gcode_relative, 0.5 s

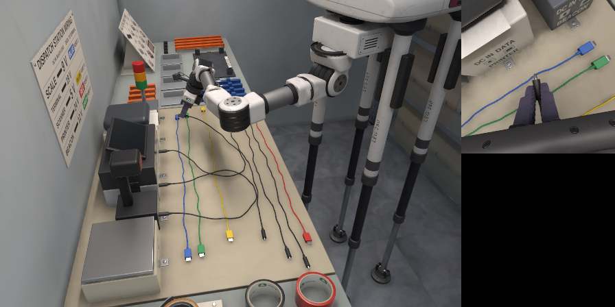R 610 -414 913, 33 -28 -90, -63 -78 1, 10. Base. Camera 1073 865 1649, -38 -72 -57, -88 48 -2

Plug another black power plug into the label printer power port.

G91 G1 X40.8 Y0.6 Z-19.0 A-0.1 B-0.1 C17.0 S0.0
